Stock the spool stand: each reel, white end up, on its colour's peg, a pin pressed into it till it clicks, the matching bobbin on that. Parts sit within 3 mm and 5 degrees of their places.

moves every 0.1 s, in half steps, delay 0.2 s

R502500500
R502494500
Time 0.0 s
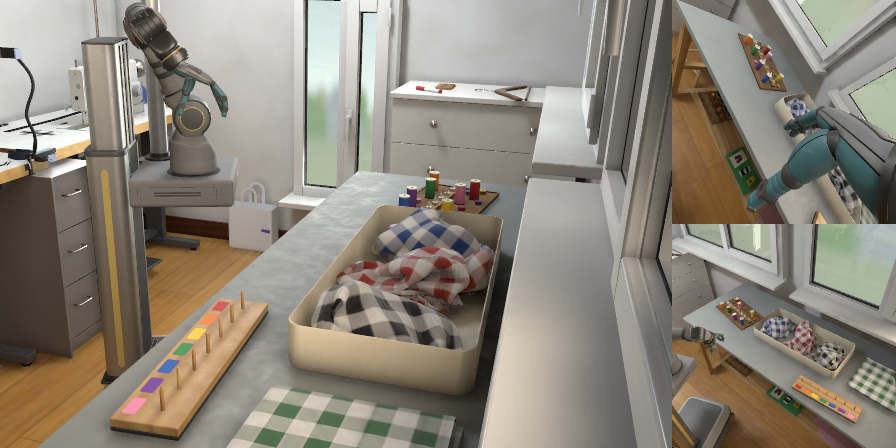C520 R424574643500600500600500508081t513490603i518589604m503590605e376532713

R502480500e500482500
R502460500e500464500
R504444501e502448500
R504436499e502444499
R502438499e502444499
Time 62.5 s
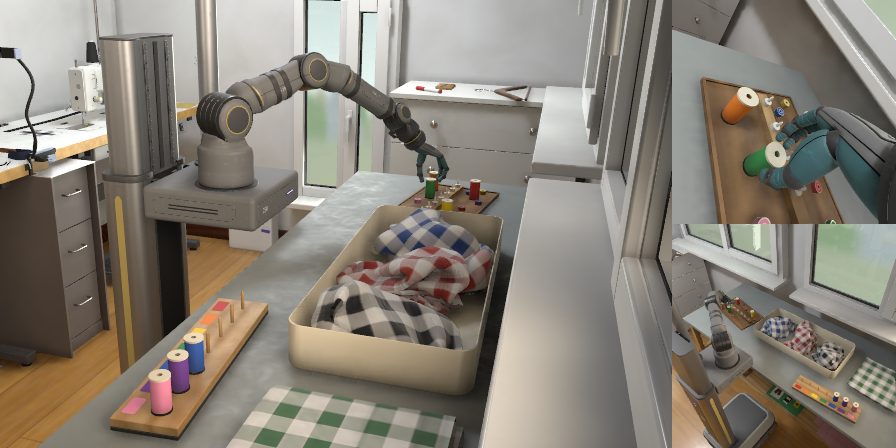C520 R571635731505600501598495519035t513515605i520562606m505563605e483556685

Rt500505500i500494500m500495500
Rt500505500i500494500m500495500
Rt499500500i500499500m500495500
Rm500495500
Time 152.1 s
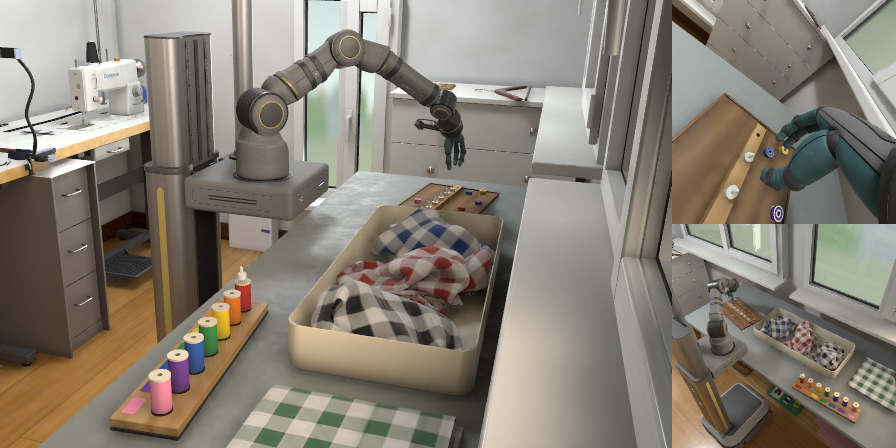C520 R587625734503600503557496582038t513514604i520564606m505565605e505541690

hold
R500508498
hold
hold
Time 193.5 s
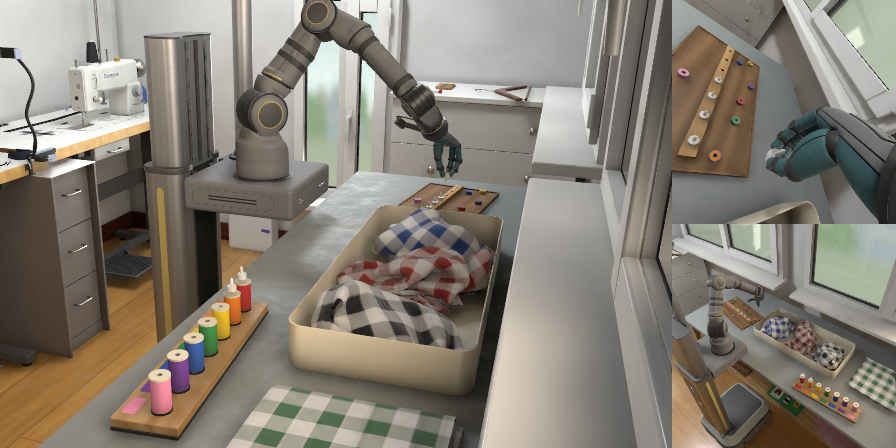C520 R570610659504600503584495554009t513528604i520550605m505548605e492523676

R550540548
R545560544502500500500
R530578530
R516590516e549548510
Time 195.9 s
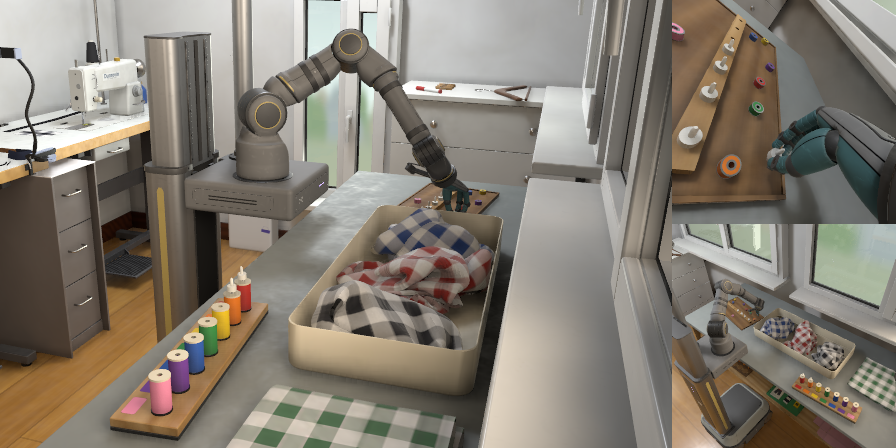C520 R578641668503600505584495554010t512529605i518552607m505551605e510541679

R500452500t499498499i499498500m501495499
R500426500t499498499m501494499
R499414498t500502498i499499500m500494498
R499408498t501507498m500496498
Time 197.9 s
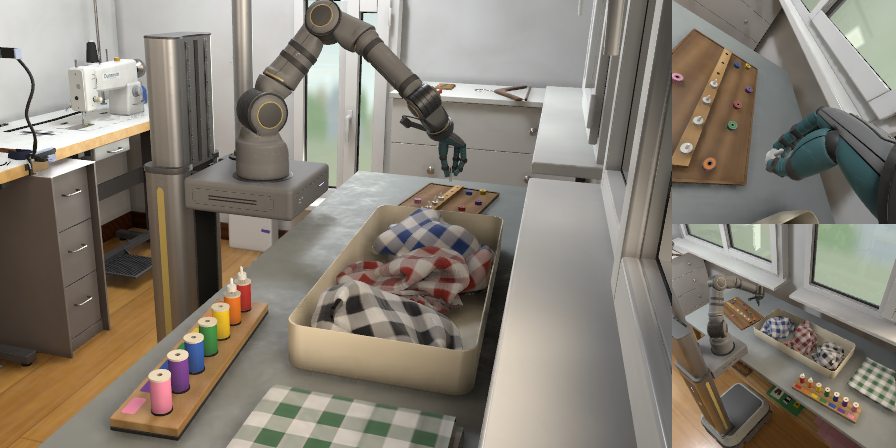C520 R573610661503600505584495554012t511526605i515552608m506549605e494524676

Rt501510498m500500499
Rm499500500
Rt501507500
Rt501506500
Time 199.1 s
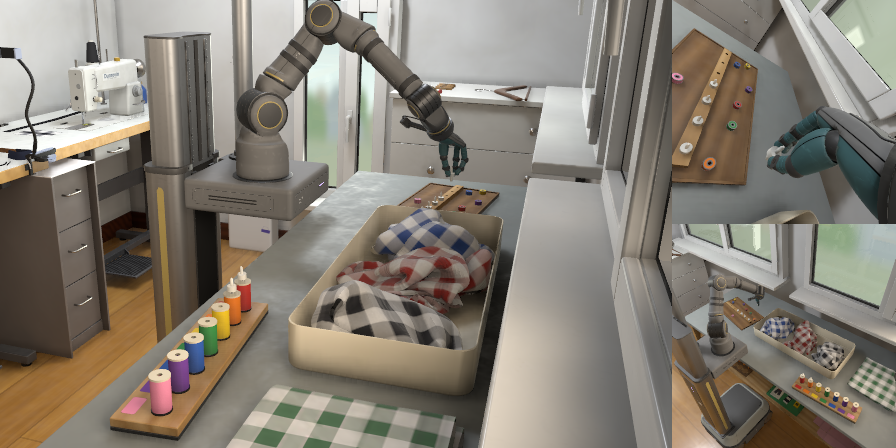C520 R573611661503600505584495554014t512529605i515555608m507555604e494524676

Rt500500499
Rt500503500
hold
Rt500504500
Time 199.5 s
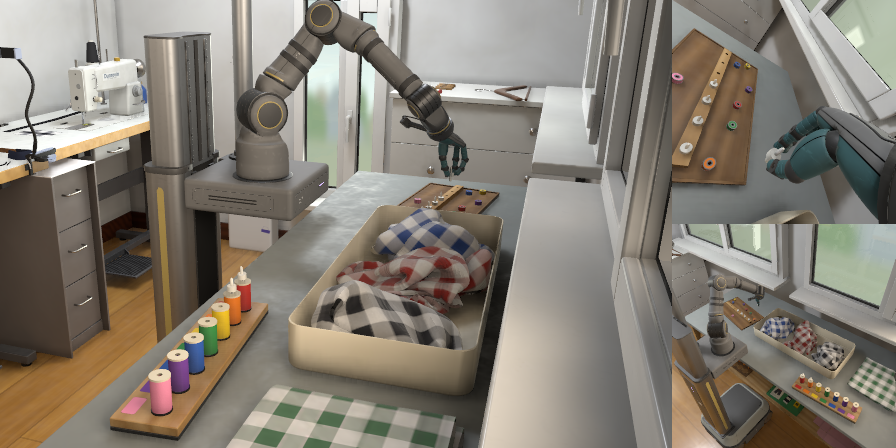C520 R573611661503600505584495554015t512527604i515553608m506556605e494524676

Rt501505500
Rt501507499
Rt502508499
Rt501506498
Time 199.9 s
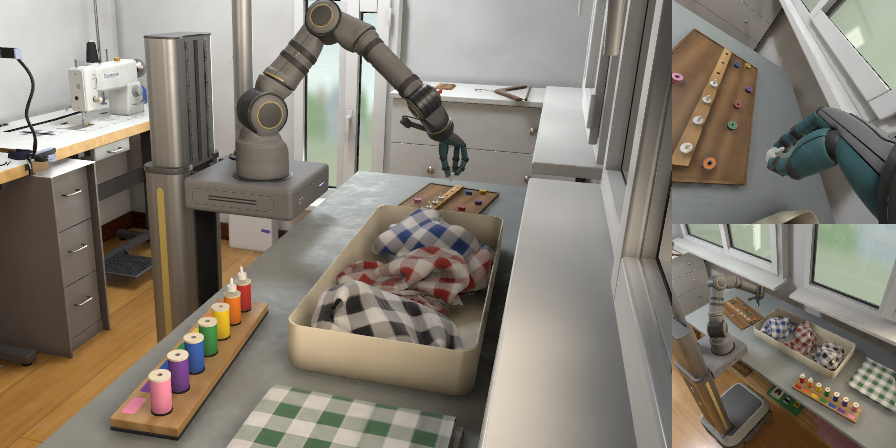C520 R573611661503600505584495554013t512530605i515554608m506557605e494524676

R492500482500504500500t501502499
R483500454502512500500t500498500
R471500427502520499500t499496500
R465500411502524499500t499495500
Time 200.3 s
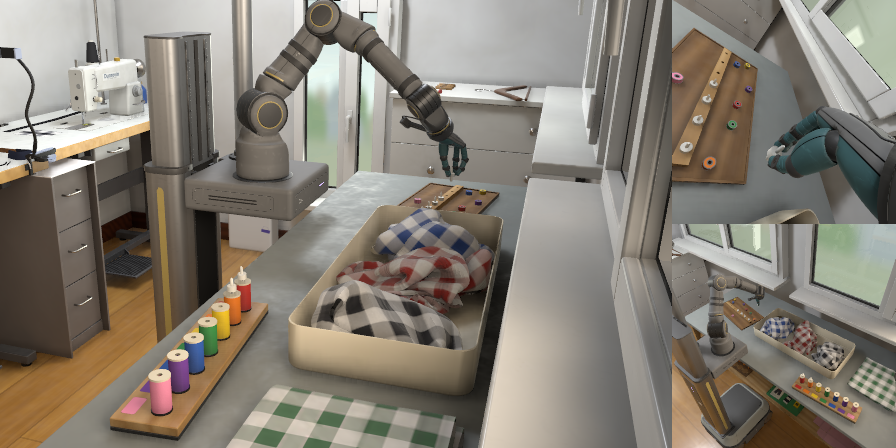C520 R572611659503600505585495553014t512530605i515555608m507557605e494524676

R461498408500524498500t499495500e493490478
R459498407500524500500t500500499e495494480
R457500407500526500500t501503500m499500500e497496481
R457500407502526500500t501504500m498500500
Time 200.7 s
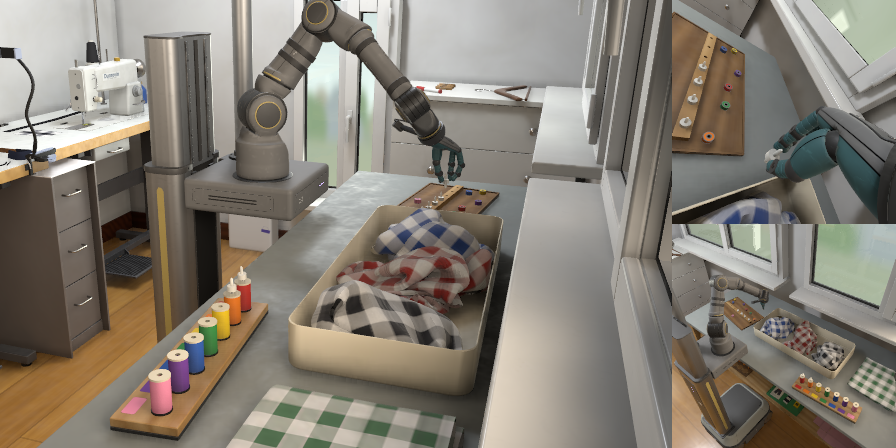C520 R566610645505600505591493541017t511525605i515553608m506557605e493522672

R455500406502526500500
R455500408500524500500t500502500m498500500
R452500410500524500500
R452500412500526500500
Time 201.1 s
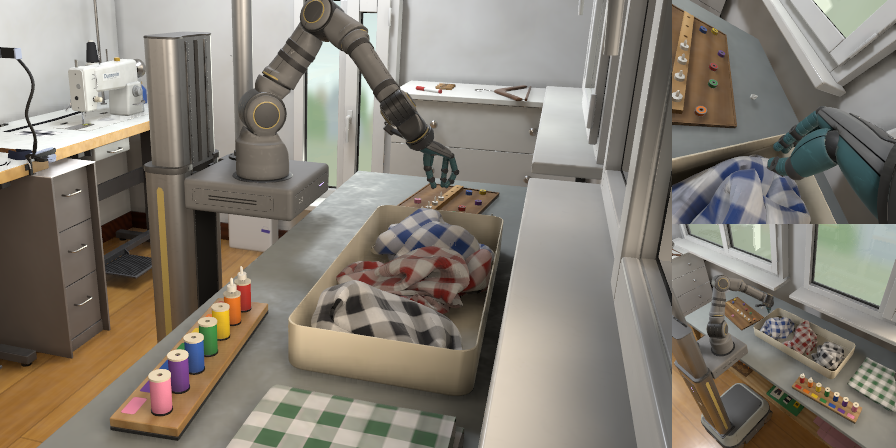C520 R559611629506600506596493527013t512529605i515553608m504557605e492522668

R450500411502526500500e506502477
R450500411502526500500e508504477
R448500413500526498500e508506475
R447500415500524498500
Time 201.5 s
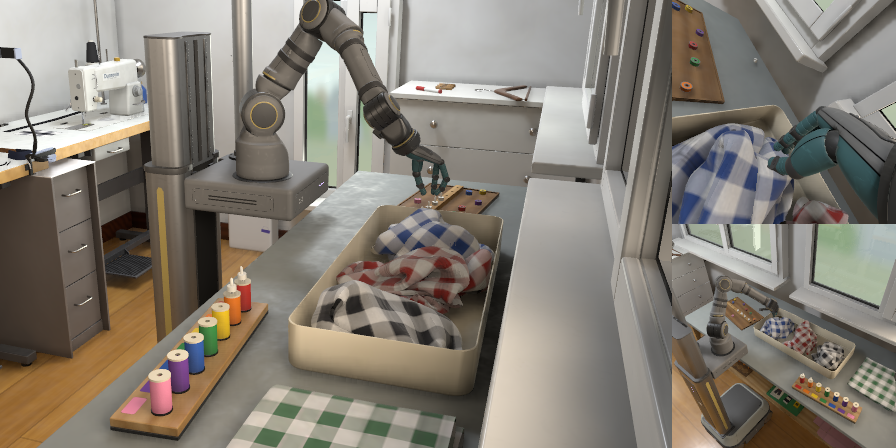C520 R551611615507600505599493513013t512530605i515553608m504557605e493522663

R445500414500524500500
R445500414500524500500
R445500416500526500500
R442500418500526500500
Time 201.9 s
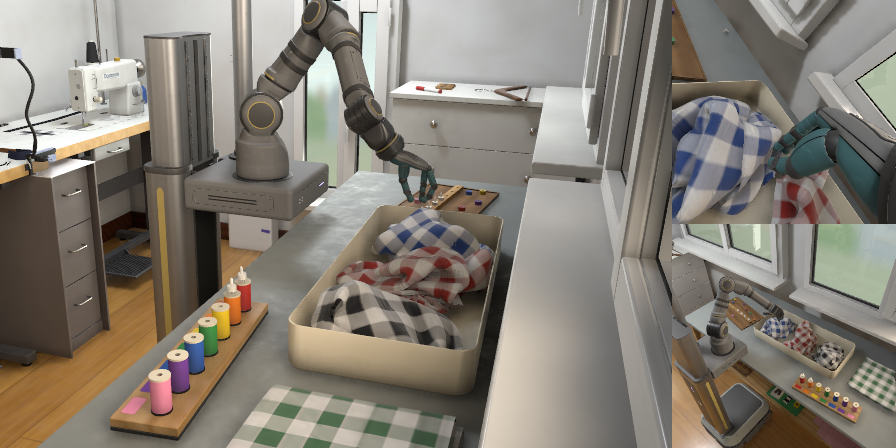C520 R543611601508600505600492499013t512530605i515553608m504557605e494523658

R440500419502526500500e511514466
R440500419502526500500e511516464
R440500419502526499500e510518461
R437500420500526498500e506516458
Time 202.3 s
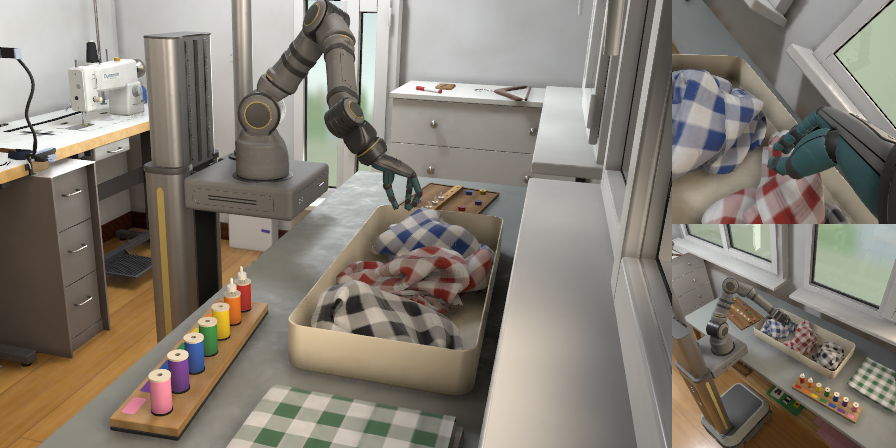C520 R533611588509600504598492484013t512530605i515553608m504557605e495525652

R435500420500526500500e502518457
R435500422500524500500e500518457
R435500424500524500500e499520454
R434500426500524500500
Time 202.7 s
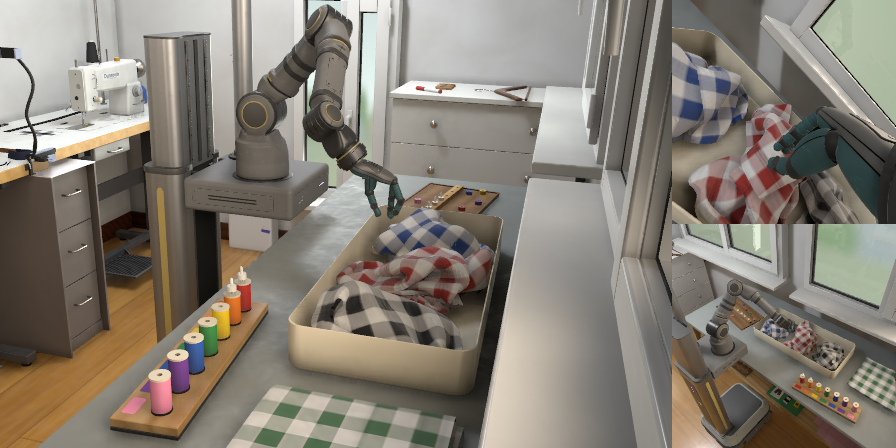C520 R523611574510599504595492470013t512530605i515553608m504557605e496528645

R434500426500526500500
R432500427500526500500
R430500427500526498500
R429500429500526498500
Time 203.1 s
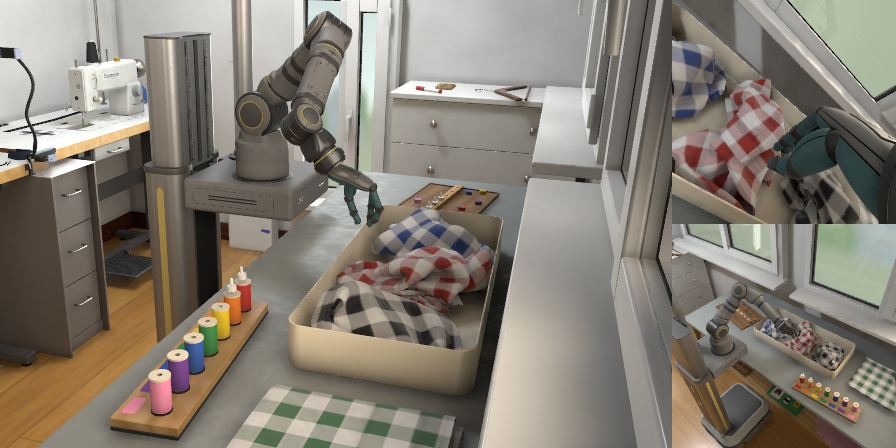C520 R512611562510599503590492457013t512530605i515553608m504557605e495531638

R429500431500526498500e489526452
R429500431502526500500
R426500432502526500500
R427500430500526500500
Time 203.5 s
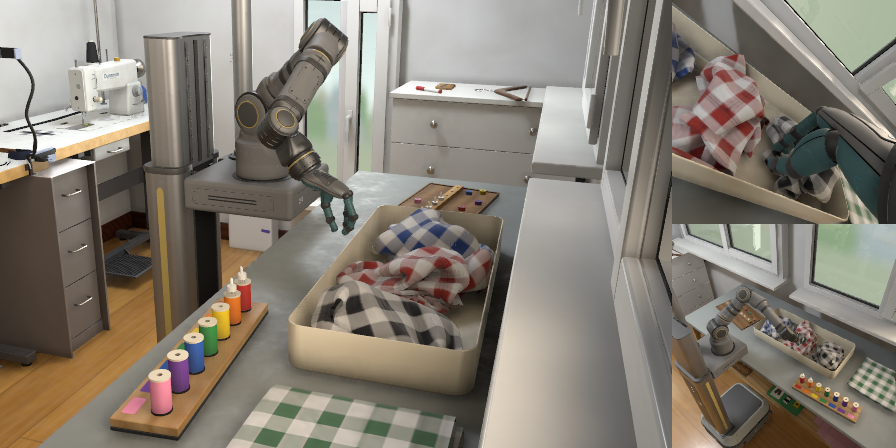C520 R500611551512599502583491445013t512530605i515553608m504557605e493535630

R426500432500524500500
R428500433500524500500
R428500433500524500500
R426500432500526500500e470534453
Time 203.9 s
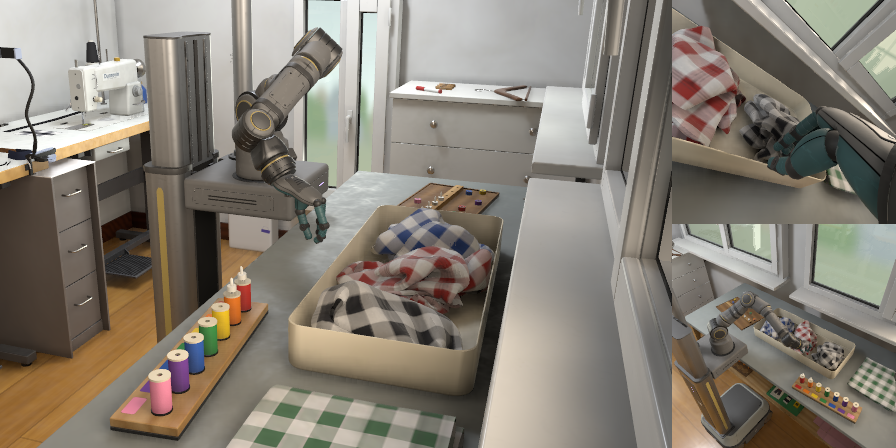C520 R488611539512599501574492434013t512530605i515553608m504557605e489539621

R426500432500526500500e468536455
R426500432500526500500e464538454
R428504433500526498500e457538456
R428506433500526498500e453540457
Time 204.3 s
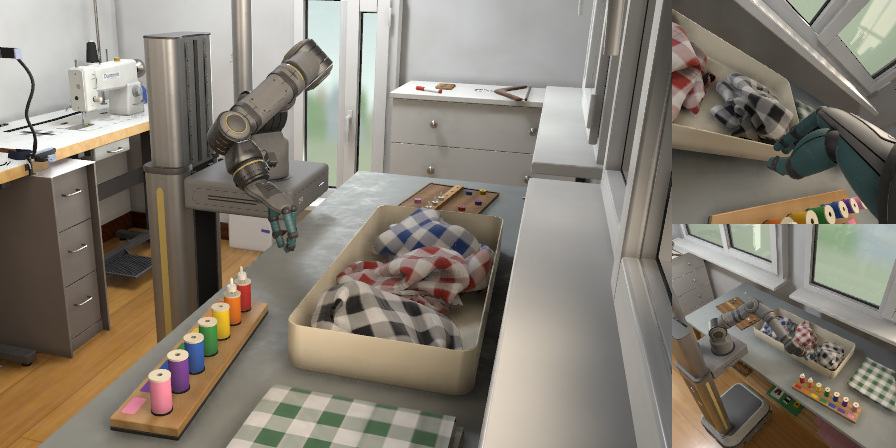C520 R476611528512599500564492423013t512530605i515553608m504557605e484545614

R428510433500526498500e449544458
R428514433500526500500e446548460
R430524435500526500500e444554461
R433536438500526500500
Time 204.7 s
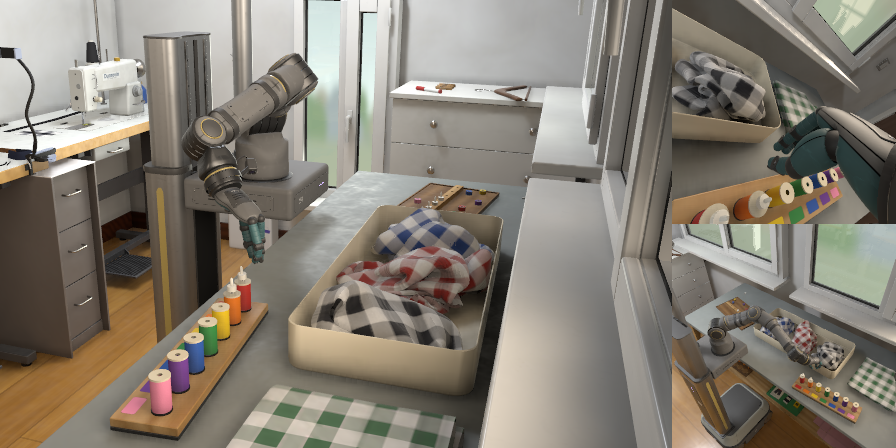C520 R464612517513599499552492415013t512530605i515553608m504557605e476552607

R445548449500522500500
R460558463500518500500
R479550478498512500500
R490532489
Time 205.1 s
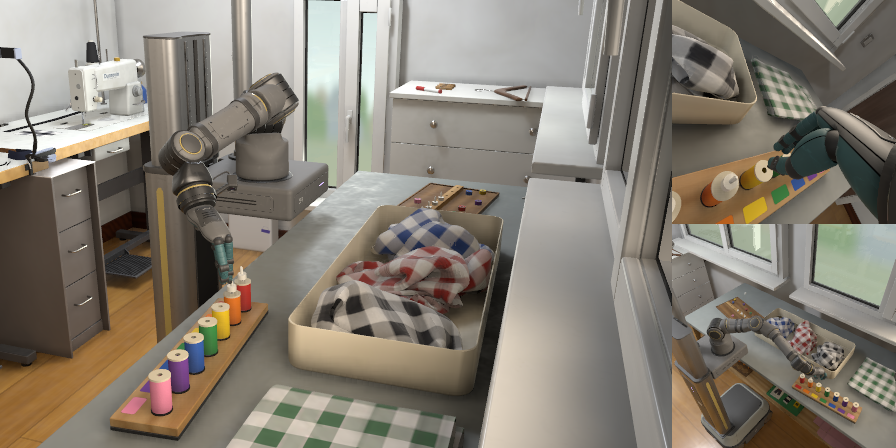C520 R454619508513599498541493409013t512530605i515553608m504557605e467562601

hold
hold
hold
hold
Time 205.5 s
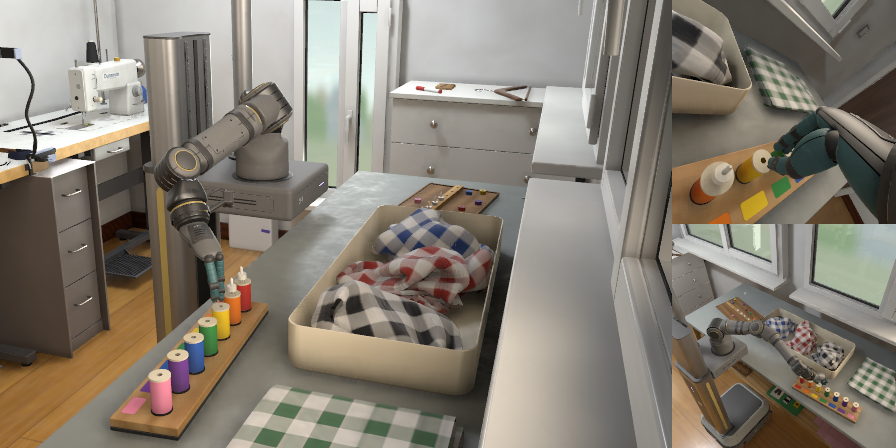C520 R453624506513599497538492408013t512530605i515553608m504557605e465564601

hold
R503498503
hold
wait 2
R504494501
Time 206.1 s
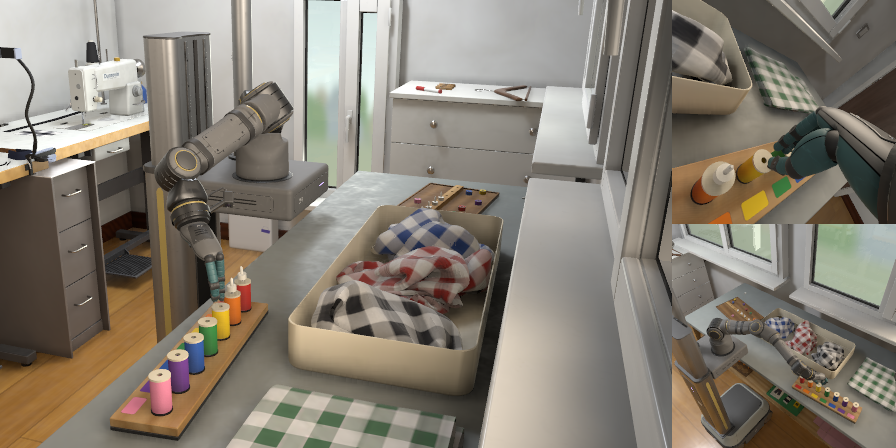C520 R453623506513599497538492408013t512530605i515553608m504557605e466564601

R509466506502500500500
R518436517504500501500
R540416539508502502500
R563418563510502502500e580426545
R584438583512502503500e600426562
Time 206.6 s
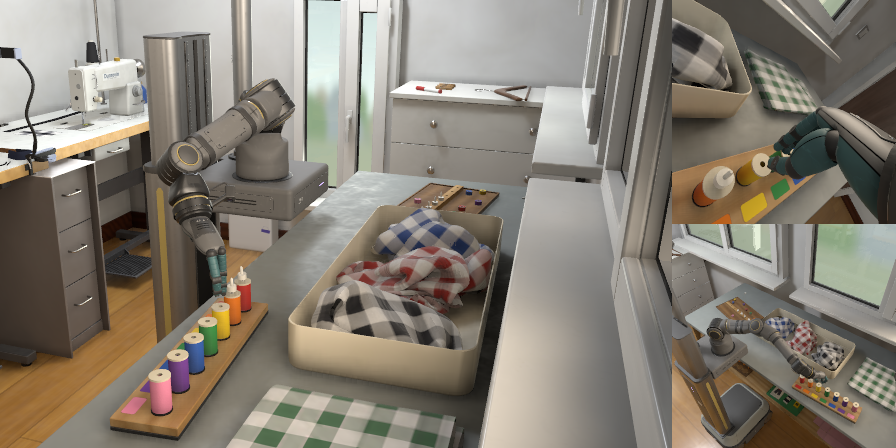C520 R455618508513599498538493408013t512530605i515553608m504557605e469558603

R596460594512502503500
R603480600514504503500
R604492602514504503500
R604498604512502503500e580454592
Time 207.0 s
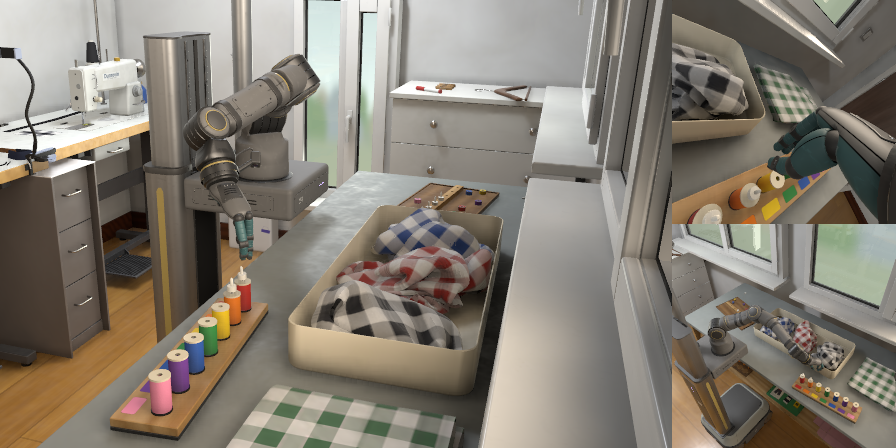C520 R468608521512599503537499407013t512530605i515553608m504557605e485547614

R604500604512502503500
R604500604510502502500
R604500602510502502500
R602500604508502502500e544472606
